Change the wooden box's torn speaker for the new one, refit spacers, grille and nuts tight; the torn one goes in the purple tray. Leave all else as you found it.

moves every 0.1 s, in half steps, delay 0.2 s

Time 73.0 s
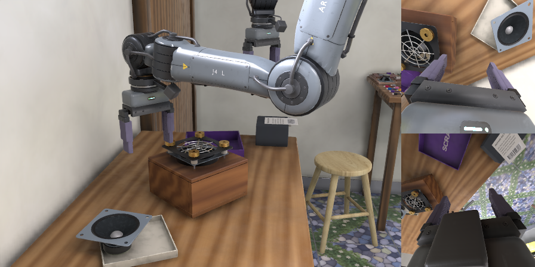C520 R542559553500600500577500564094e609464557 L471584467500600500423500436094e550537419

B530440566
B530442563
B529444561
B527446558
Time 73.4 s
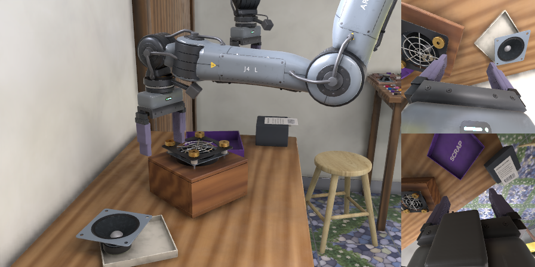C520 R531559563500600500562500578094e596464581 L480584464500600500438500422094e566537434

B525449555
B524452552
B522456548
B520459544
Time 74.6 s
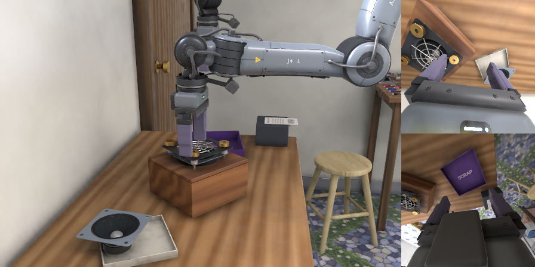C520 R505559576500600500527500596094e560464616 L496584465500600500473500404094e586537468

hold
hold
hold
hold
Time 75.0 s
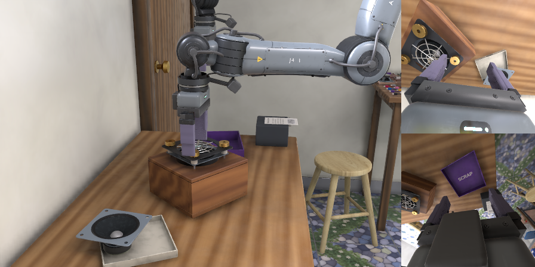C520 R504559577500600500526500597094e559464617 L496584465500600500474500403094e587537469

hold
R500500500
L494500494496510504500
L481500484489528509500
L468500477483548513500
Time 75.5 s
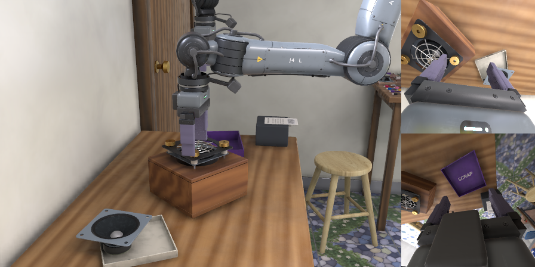C520 R504559577500600500526500597094e559464617 L496584465500600500473499404094e587537469

L460500475477570516500
L454500476470592520500
L455504486467610517500
L460504505465624513500
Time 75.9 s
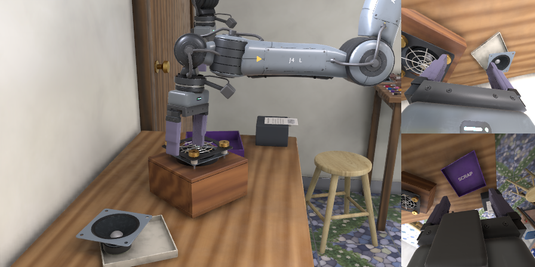C520 R504559577500600500526500597094e559464617 L488584460486598487435481426094e586536458

L465494535463634509500
L473476568461642505500
L485466585462642501500
L506472581460638499500e456464452
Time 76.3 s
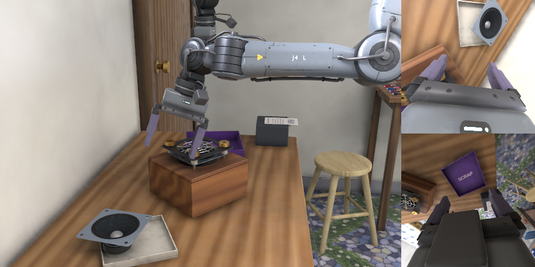C520 R504559576500600500526500597094e559464617 L480584464463592486408465519094e583531442

L529486562460630495500e458462451
L545498538463618489500e463464459
L553504520465602487500
L554508506471584486500
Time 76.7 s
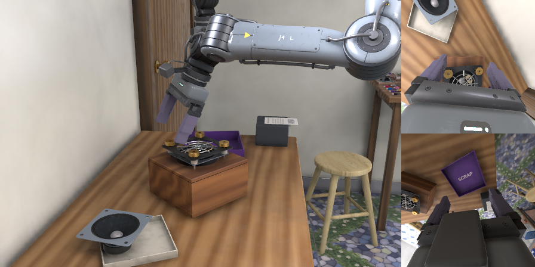C520 R504559576500600500526500597094e559464617 L483579480459591500473487595094e575523432

L546508496477566486500
L533504492485546491500
L518502495492524493500
hold
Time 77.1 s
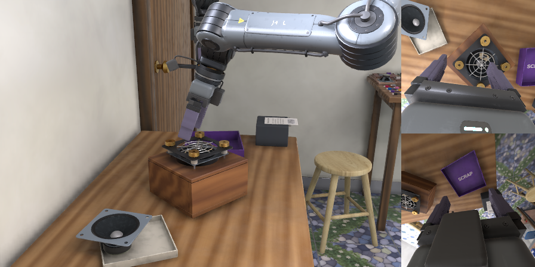C520 R504559577500600500526500597094e559464617 L494581480469595503532508595094e571518427

hold
hold
L500500500500500500500
hold
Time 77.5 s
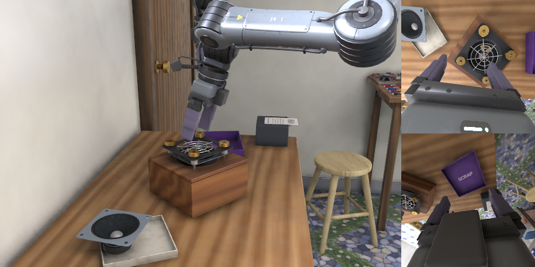C520 R504559577500600500526500597094e559464617 L496581480471596503538509592094e571518427

L500500506500502500500
L499500518500508500500e492496501
L499498534502516500500e484494505
L500494548502522500500e479494510
L501494564504530500500e473492516
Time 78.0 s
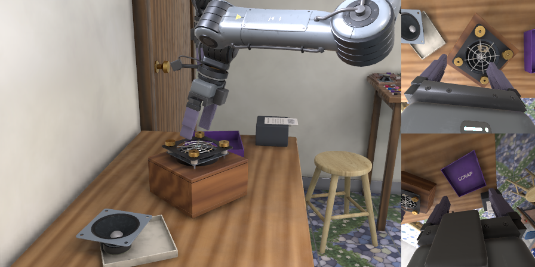C520 R504559577500600500526500597094e559464617 L496581484471596505544509589094e569517428

L504492577504538500500e466490519
L507490585502544500500e460486523
L511490591502550500500e454482527
L515488593502554502500e452478526
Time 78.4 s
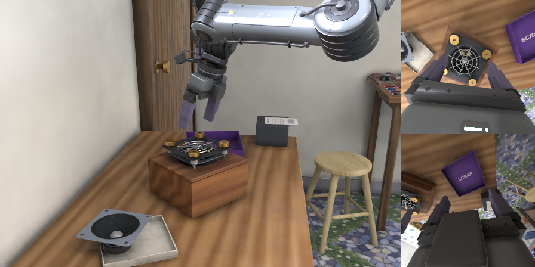C520 R504559576500600500526500597094e559464617 L497579500474595515567507574094e561515432

L521488590500558502500e450474528
L526488584500564504500e448466530
L526490576498566504500e448462530
L527492564496566504500e447456532
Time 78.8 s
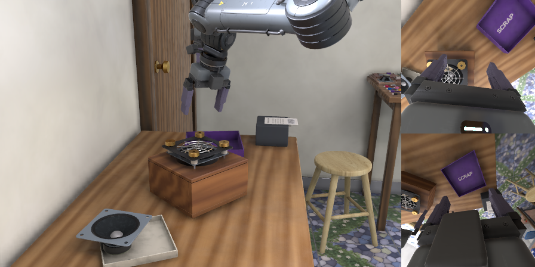C520 R504559577500600500526500597094e559464617 L501577520481595525593509536094e550509438

L528496550492566505500e450452530
L525498534490566505500e452448528
L521500520490564505500e454444527
L514502503488560505500e458440523
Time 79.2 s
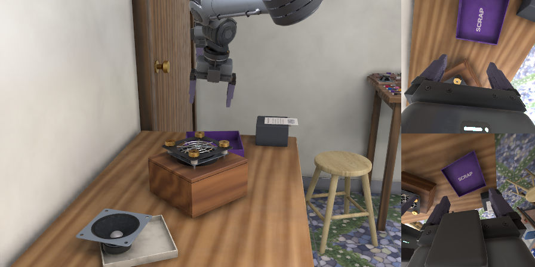C520 R504559577500600500526500597094e559464617 L507576532491596526598513485094e539499446

L507504488486556505500e462440523
L500502478486552503500e468440520
L494502467484548503500e473442518
L489500461484544503500e477444514
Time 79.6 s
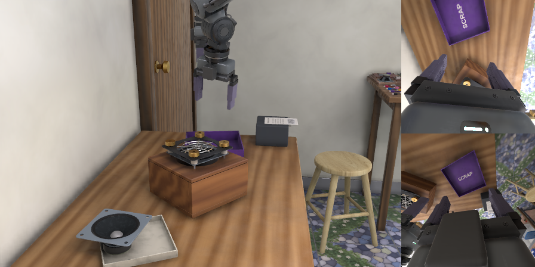C520 R504559577500600500526500597094e559464617 L509576530497598518581513443094e530485450

L485498457486538501500e481446511
L481494454486532501500e483446513
L481494458488526501500e487456511
L483494465490522501500e491466507
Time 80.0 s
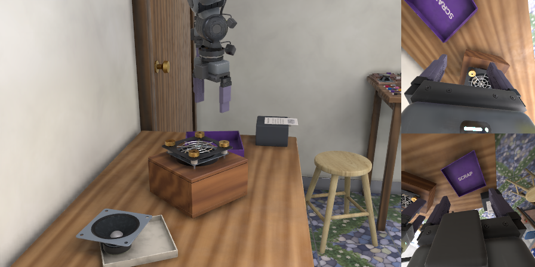C520 R504559576500600500526500597094e559464617 L506576521500600507560506420094e526473453

L486494469490518499500e493470508
L490494477492512499500e495480508
L493496485496506500500e498488502
hold
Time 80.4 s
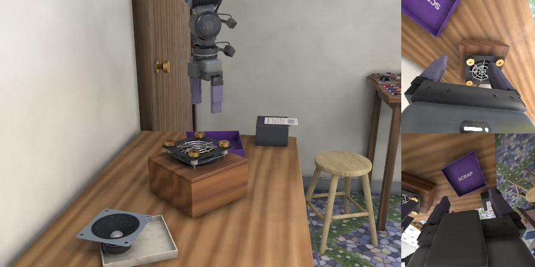C520 R504559577500600500526500597094e559464617 L502574514500600501548501412094e524467455

L498500498
hold
L500500500
hold
R500506500e500506500 L500508500e500508500
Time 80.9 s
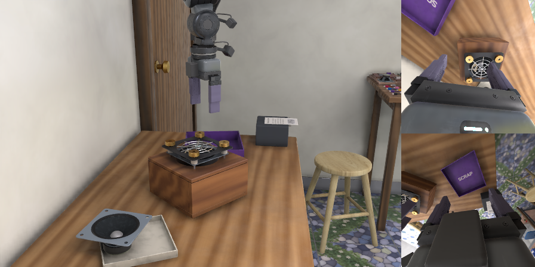C520 R504559577500600500526500597094e559464617 L502574513500600500548500412094e524466455

R500522500e500522500 L500522500e500522500
R500538500e500536500 L502536500e500536500
R502544500e500544500 L502542500e500542500
R500538500e500540500 L500540500e500540500
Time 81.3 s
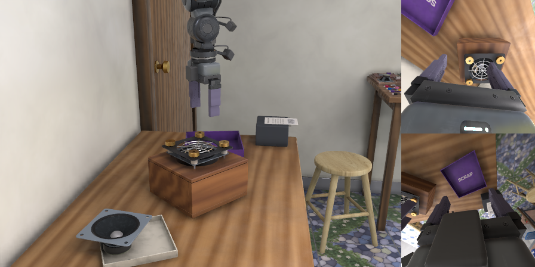C520 R504564577500600500526500597094e559469617 L502579513500600500548500412094e524471455

R500528500e500530500 L498530500e500532500
R500512500
hold
R498500500
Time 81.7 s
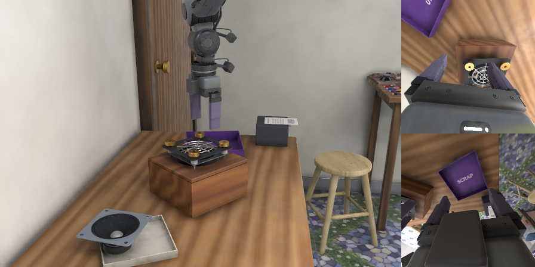C520 R504570576500600500526500597094e559475617 L502585513500600500548500412094e524477455

hold
L502502500
L500498500500502500460
L500486500500502500460
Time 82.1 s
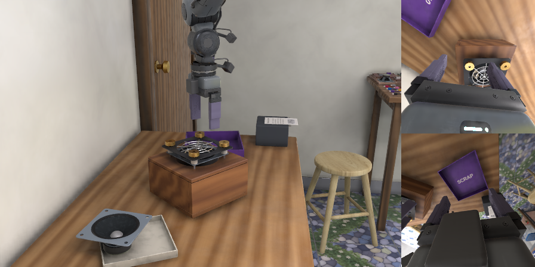C520 R504570576500600500526500597094e559475617 L502585513500600500548500412094e524477455

L498478498500500500460
L487496485500496500500
L478518474500496500500
L486526479500496500460
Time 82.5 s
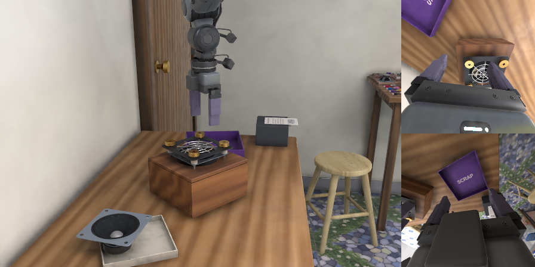C520 R504570576500600500526500597094e559475617 L501583512500600500548500412082e524476453

L495522492500498500467
L498514498
hold
hold
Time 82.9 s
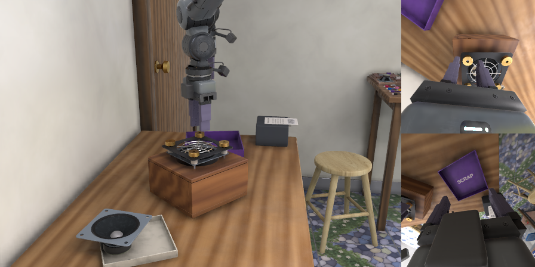C520 R504570577500600500526500597094e559475617 L499588509500600500549500413035e525478453

L498508500500498500500
L498518500500496500465
L500524500
L500524500500498500500
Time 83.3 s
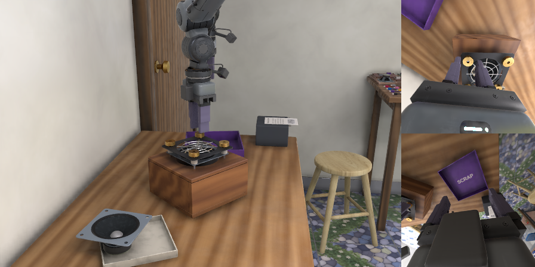C520 R504570576500600500526500597094e559475617 L498590509500600500551500414021e525479454

L502520500
L504520498500496500500
L504520498500482500500
L504520498500462500500
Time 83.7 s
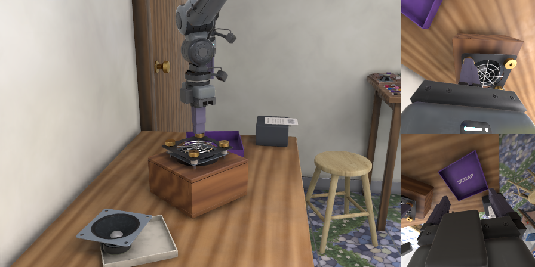C520 R504570576500600500526500597094e559475617 L498590509500600500552500415000e525480454

L504520498500432500500
L504520498500404500500
L506520498500392500500
L508520499500390500500
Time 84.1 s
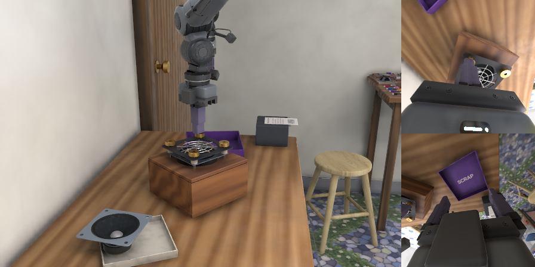C520 R503570576500600500526500597094e559475617 L497590509500600500586500449000e526483453

L506520500500388500500
L506520500500388500500
L506520500500390500500
L506520498500388500500
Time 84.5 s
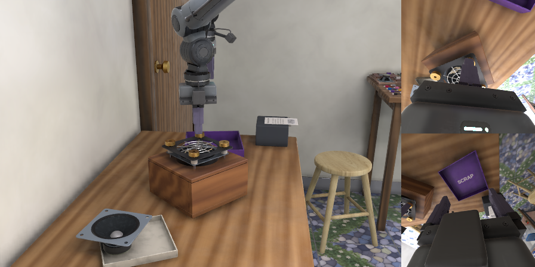C520 R504570576500600500526500597094e559475617 L497590509500600500596500529000e528489451

L508520499500388500500
L508520501500388500500
L506520500500388500500
L508520501500390500500
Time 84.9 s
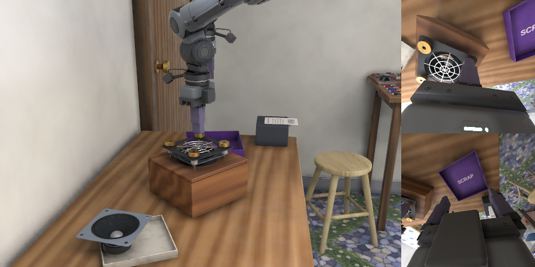C520 R504570576500600500526500597094e559475617 L497590509500600500542500591000e530495450

L508520501500390500500e506520498
L506518500500388500500e500508502
L506518500500388500500e504512500
L506518500500390500500e504508500
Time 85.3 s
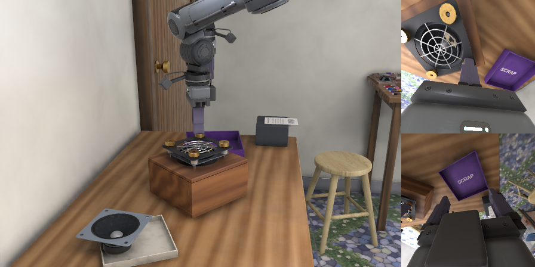C520 R504570576500600500526500597094e559475617 L498590509500600500461500592000e531497449

L506518500500390500500e504508500
L506518500500388500500e502506502
L506518500500388500500e504508500
L506518500500388500500e502506500
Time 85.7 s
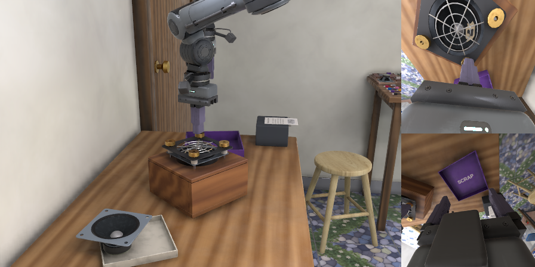C520 R503570576500600500526500597094e559475617 L497590509500600500406500533000e531497449

L506518500500388500500e504510500
L506518502500390500500e506510498
L506518502500390500500e504508500
L504518500500388500500e502506502
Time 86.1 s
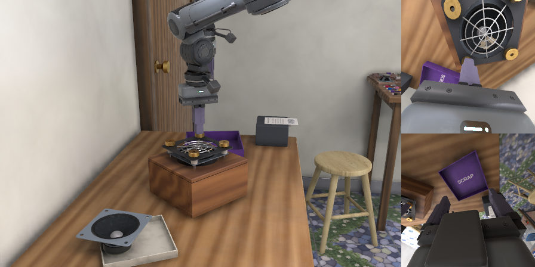C520 R504570576500600500526500597094e559475617 L498590509500600500412500453000e531498449

L504518500500388500500e504506500
L504518500500390500500e508516501
L506518500500388500500e510524501
L506518500500392500535
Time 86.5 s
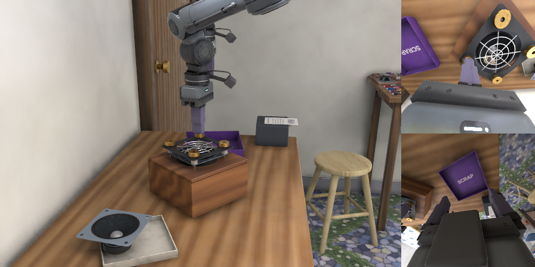C520 R503570576500600500526500597094e559475617 L497590509500600500475500403000e531499449

L506518500500416500500
L504518500500442500500
L506518500500468500500
hold
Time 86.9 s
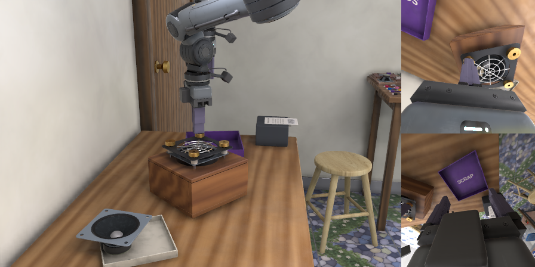C520 R504570576500600500526500597094e559475617 L497590510500600500538500407008e533502449

hold
hold
hold
hold
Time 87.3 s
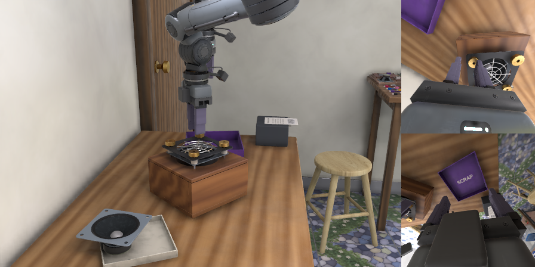C520 R503570577500600500526500597094e559475617 L496590511499600501542502409033e533502450

L516512481
L513504487
L507496492
L498484502
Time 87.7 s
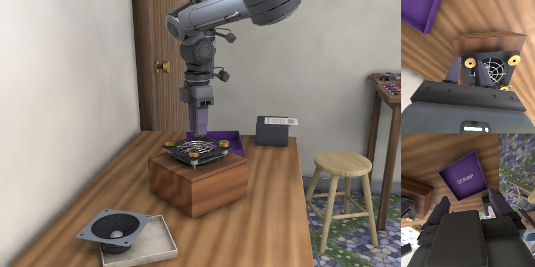C520 R504570576500600500526500597094e559475617 L499591509500600500542500409035e533503449

L496484502e494486498
L500488498e494484498
Le496490498
L500498500
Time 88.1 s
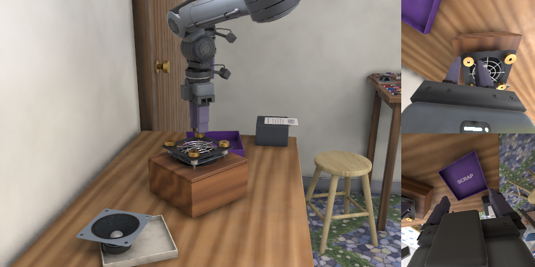C520 R504570576500600500526500597094e559475617 L498588509500600500542500409035e532500448

hold
hold
L500502500500528500500
L500502500500560500500e490476501
L500502500500584500500
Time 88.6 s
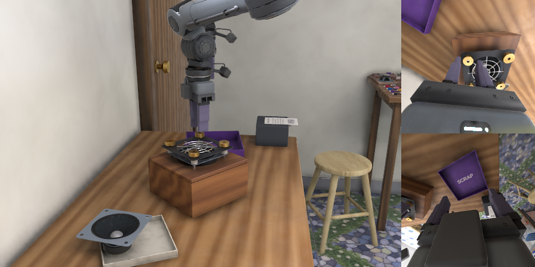C520 R504570576500600500526500597094e559475617 L498588509500600500539500408035e532499448

L498502500500600500500e490474501
L500504500500606500500
L500504502500608500500
L502504500500608500500
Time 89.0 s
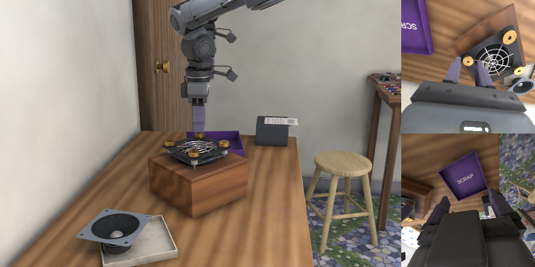C520 R504570576500600500526500597094e559475617 L498588509500600500473500404035e530494448

L500502500500608500500e492476503
L500504500500608500500
L498502500500608500500
L500504500500608500500
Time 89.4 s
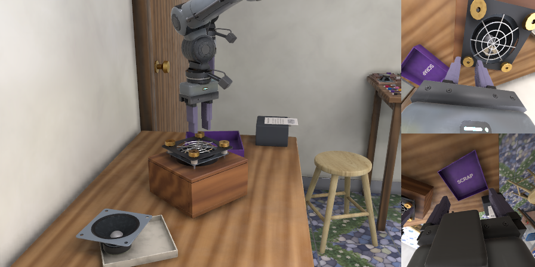C520 R504570576500600500526500597094e559475617 L498589509500600500410500455035e528489450

L500504500500608500500
L500502500500608500500
L500502500500608500500
L500504500500608500500
